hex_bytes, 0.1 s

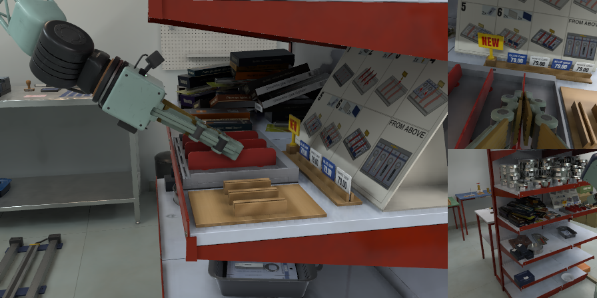R 11 226 754, 84 52 14, 17 0 -98, 1. Base. Camera 599, 0 29 96, 100 0 0

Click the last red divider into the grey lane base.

800800800800800800E80800800800
